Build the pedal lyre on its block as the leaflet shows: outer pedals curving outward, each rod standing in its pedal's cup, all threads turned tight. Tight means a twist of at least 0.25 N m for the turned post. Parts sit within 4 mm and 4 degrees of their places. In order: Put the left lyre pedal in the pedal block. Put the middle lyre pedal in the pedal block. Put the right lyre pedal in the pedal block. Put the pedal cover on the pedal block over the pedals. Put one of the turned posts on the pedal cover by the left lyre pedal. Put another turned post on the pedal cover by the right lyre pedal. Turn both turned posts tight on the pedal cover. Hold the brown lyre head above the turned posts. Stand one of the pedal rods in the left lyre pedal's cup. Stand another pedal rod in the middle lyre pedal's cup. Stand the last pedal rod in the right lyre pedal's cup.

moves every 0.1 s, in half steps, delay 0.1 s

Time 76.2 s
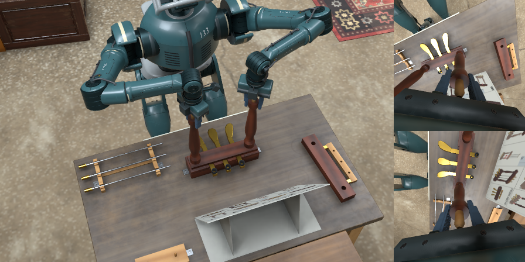C555 R487863511500600500547500412037e412813505 L539862528500600500587501450037e595811578

R501500498500622500500 L502500501500622500500
R500500500500622500500 L502500501498622499500e502516494
R500500500500622500500 L502500501500620500500
R500500500500622500500 L502500501498620499500
R500500500500622500500e500472513 L502500501498622499500e503514497
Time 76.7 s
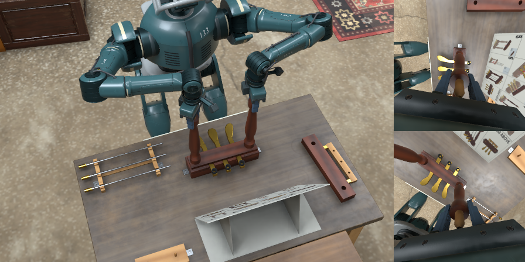C555 R487863511500600500442500419037e412807508 L539863528500600500495500400037e596817576

R500500500500622500500 L503500499498622499500
R500500500500622500500 L503500499498622499500
R502500501500622500500 L503500499498622499500e501514496
R502500501500622500500 L503500499498620499500
R502500501500622500500e502468520 L503500499500620500500
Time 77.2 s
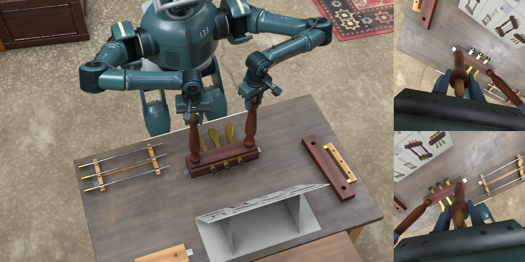C555 R487863511500600500401500516037e412800512 L539863528500600500408500460037e596820575

R502500501500622500500 L503500499500622500500
R502500501500620500500 L503500499500622500500e501512496
R502500501500612500511 L501500498500614500511
R502500501500572500500 L501500498500572500500
R500500500500528500500 L500500500500528500500
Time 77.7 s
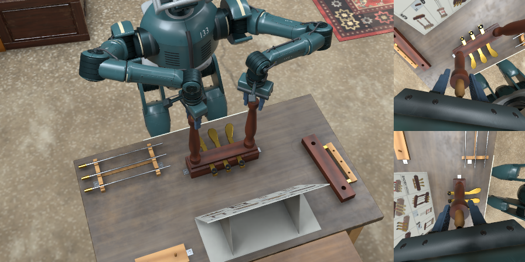C555 R488863511500600500457500590048e414792516 L539863528500600500415500553048e597824574

hold
hold
hold
R500500500500450500500 L500500500500450500500
R500500500500402500500 L500500500500402500500e500484506
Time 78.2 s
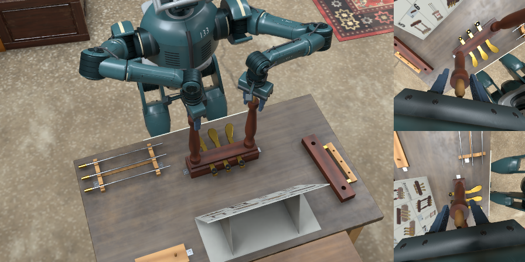C555 R488863511500600500447500585048e413793516 L539862528500600500410500544048e597824574

R501500498500380500500 L500500500500380500500
R500500500500378500500e497526484 L500500500499378502500
R500500500500378500500 L500500500499378502500
R500500500500378500500 L500500500500378500500e498480506
R498500499500380500500 L500500500500378500500
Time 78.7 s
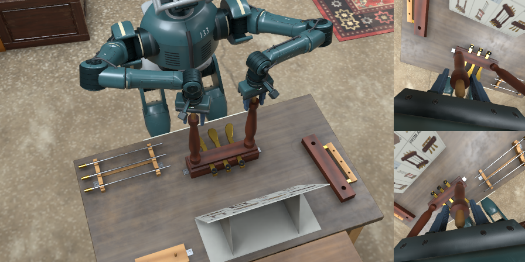C555 R488863511500600500400500491048e412801511 L539863528499600500420500439048e597820576

R500500500500380500500 L500500500500380500500
R500500500500378500500 L500500500500380500500e498484506
R501500498500378500500e499524489 L500500500500378500500
R500500500501378498500 L500500500500378500500
R500500500501378498500 L500500500499378502500e498482508
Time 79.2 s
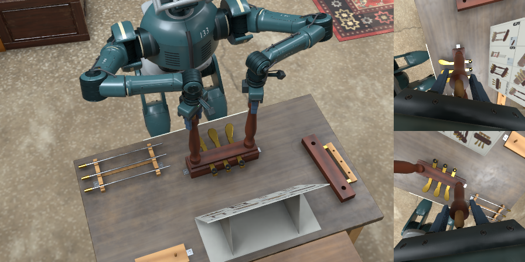C555 R488863510500600500463500407048e412808507 L539863528500600500519500402048e596815577

R500502500500380500500 L500500500499380502500
R500500500498380499500e502518492 L500500500502380501500
R500500500500378500500 L500500500502378501500
R500500500500378500500 L498498499500378500500e494478506
R500502500500378500500 L497500501500378500500
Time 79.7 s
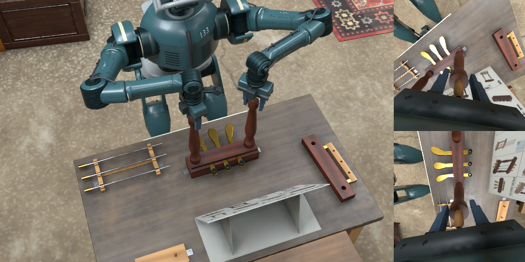C555 R488863510500600500566500425048e412815505 L539863528500600500596500473048e595810579

R500500500500378500500e502516494 L500500500500378500500e493478508
R500500500500378500500 L500500500500380500500
R500500500500378500500 L500500500500380500500e493476508
R500500500500380500500 L500500500499378502500
R500500500500380500500 L500500500499378502500
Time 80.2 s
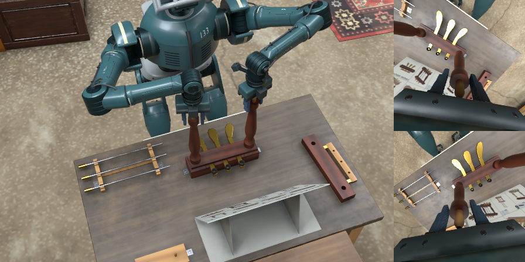C555 R488863510501600500597499526048e413820503 L539863528500600500567500574048e593805581

R500500500500378500500e503514497 L500500500500378500500e491476510
R500500500500378500500 L500500500500380500500
R500500500500378500500 L500498500500380500500
R500500500500386500460 L500500500500386500460e489474509
R500500500500428500460 L500500500500428500460
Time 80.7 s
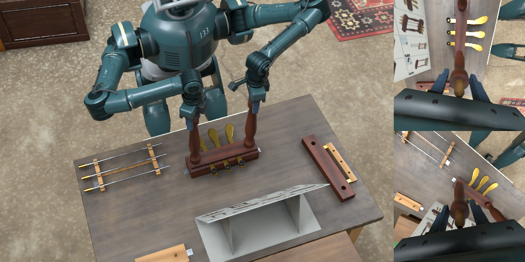C555 R488863510500600500522499598046e414825502 L539863528500600500466500594047e590799583

R500500500498472499460 L499500502500472500460
R499500497497496501462 L500500500500496500462
hold
hold
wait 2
R499502497500550500500 L500500500500550500500
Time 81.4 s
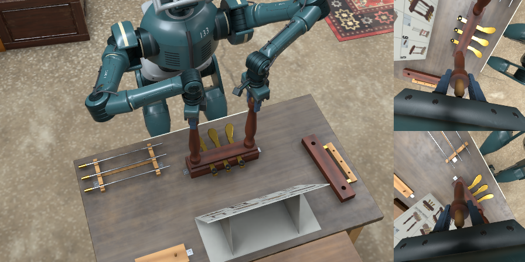C555 R488863511500600500509500600037e415825502 L539863528500600500455500589037e590798583

R501502498500600500500e494480505 L500500500500598500500
R501502498500622500500 L500500500500620500500
R500502500500624500500 L500500500500620500500e510520495
R500502500499624502500 L500500500500622500500
R500502500499624502500 L500500500500622500500
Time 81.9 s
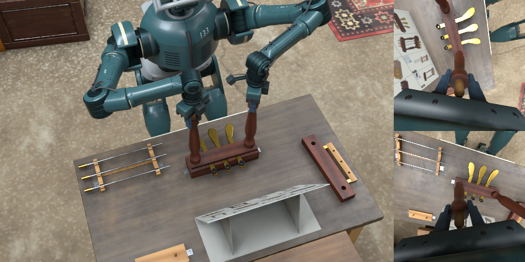C555 R488863511501600500584499555037e413821503 L539863528500600500541500591037e593804581

R500502500500622500500 L500500500500622500500e509522492
R500502500500622500500 L500500500500622500500
R500502500500622500500 L500500500500622500500
R500502500500622500500e498478508 L500500500500620500500e506518495
R500502500500622500500 L500500500500620500500
